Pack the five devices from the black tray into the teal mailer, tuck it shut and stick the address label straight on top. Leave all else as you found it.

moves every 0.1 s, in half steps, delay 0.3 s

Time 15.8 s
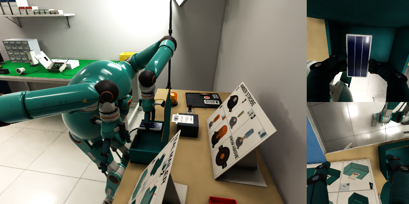C529 R467612365500600500533500594126t500425646i512574647m488574647e394560353 L494624424501600501482501402049t500534645i512467647m488467646e520544490

L505574504e505530484
L500554503e503524487
L499538502
L500528500t500492499i500507499m500506499
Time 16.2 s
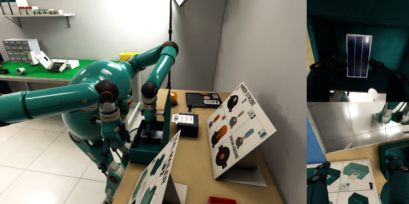C529 R467612365500600500533500594126t500425646i512574647m488574647e394561353 L496641425500600502482502402049t500534645i512467647m488467646e523552487

L501514498t500497500i500502500m500502500
L500506500t500501500i500499500m500499500
Lt500502500i500498500m500498500
Lt500503500i500497500m500497500
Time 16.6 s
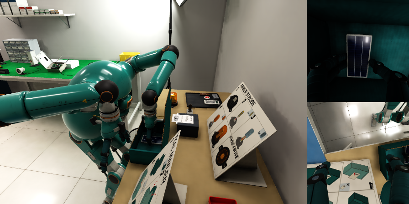C529 R467612365500600500533500594126t500425646i512574647m488574647e394561353 L496648425500600501482501402050t500534645i512467647m488467647e523555486

Lt500503500i500496500m500496500
Li500497500m500497500
hold
Lt500501500
hold
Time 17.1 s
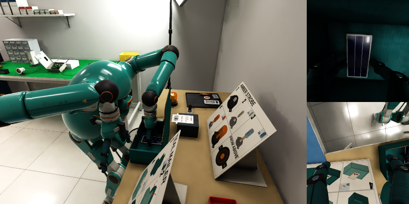C529 R467612365500600500533500594126t500425646i512574647m488574647e394561353 L496648425501600501482501402056t500537645i512464647m488464647e523555486

hold
L500474500
L500444500
L497418503
L494406511t500504500i500497500m500496500
L495412535
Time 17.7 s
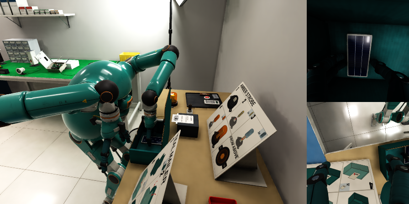C529 R467612365500600500533500594126t500425646i512574647m488574647e394561353 L496646425500600501482502402059t500539645i512463647m488463647e523554486

L498432563t500503500i500497500m500497500e507450565
L502458587e516458579
L505484599e522472587
L507496606502500501500
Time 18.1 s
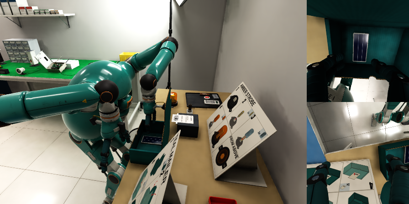C529 R467612365500600500533500594126t500425646i512574647m488574647e394561353 L495627429501600501482501402063t500541645i512461647m488460647e523544494

L507498609e533506596
L509498607e532514600
L513498605e518508605
L524498601502498501500e508508612
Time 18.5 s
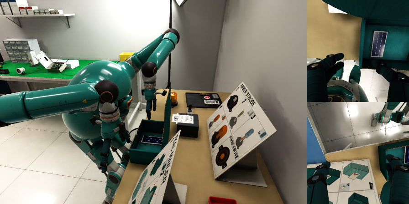C529 R467612365500600500533500594126t500425646i512574647m488574647e394561353 L496621450501600501482501402065t500542645i512459647m488459647e527537513

L537500597e503516618
L555500588e497526618
L571500578e492534612
L584502565e487536595
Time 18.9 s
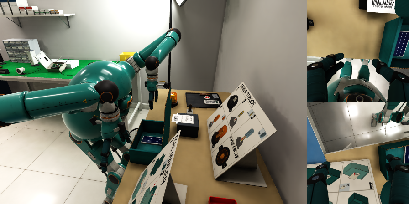C529 R467612365500600500533500594126t500425646i512574647m488574647e394561353 L501621476500600501483501402065t500542645i512459647m488459647e531541544

L591502553
L595504548
L597504545
L596502544501498498500
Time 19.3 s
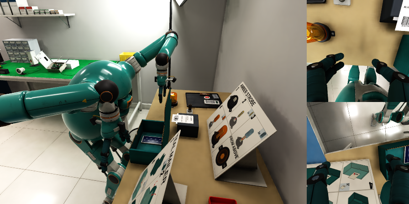C529 R467612365500600500533500594126t500425646i512574647m488574647e394561353 L515621490500600501483501402065t500542645i512459647m488459647e529546562

L597502545
L597504545e491512521
L597504545
L596502544
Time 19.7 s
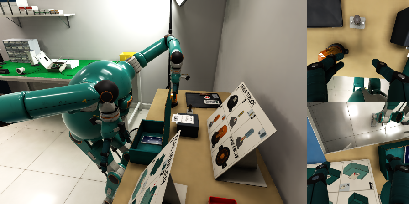C529 R467612365500600500533500594126t500425646i512574647m488574647e394561353 L536621500499600501483501401065t500542645i512459647m488459647e527554574

L594502545
L596502547
L597504545501498498500
L597510542
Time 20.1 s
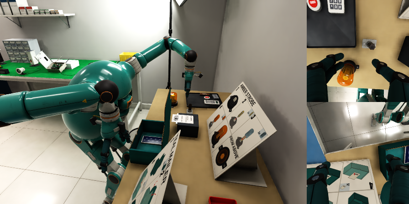C529 R467612365500600500533500594126t500425646i512574647m488574647e394561353 L557622510499600501483501401065t500542645i512459647m488459647e526557578

L595518535e522506469
L589538520e531514458
L579556504
L562560493
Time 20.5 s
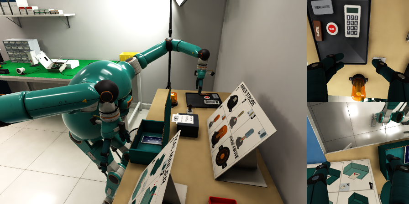C529 R467612365500600500533500594126t500425646i512574647m488574647e394561353 L579623520499600501484501401065t500542645i512459647m488459647e529560575

L543548491
L523526493
hold
hold
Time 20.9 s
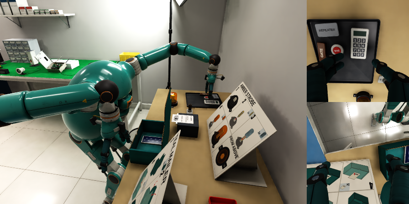C529 R467612365500600500533500594126t500425646i512574647m488574647e394561353 L597635522499600501484501401065t500542645i512459647m488459647e537566564

L498500499
L500504500
L503516500
L504530498
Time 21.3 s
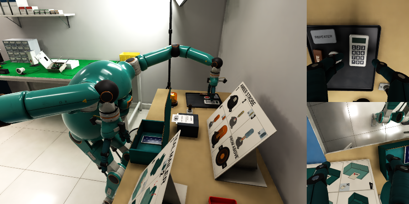C529 R467612365500600500533500594126t500425646i512574647m488574647e394561353 L599637522500600501484501401065t500542645i512459647m488459647e538567563

L504534498
L503532500
L500528500
L500524500
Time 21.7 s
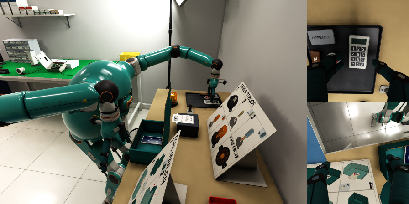C529 R467612365500600500533500594126t500425646i512574647m488574647e394561353 L599640522500600501484501401065t500542645i512459647m488459647e538568562

L500516500
hold
hold
Lt500496500i500504500m500504500
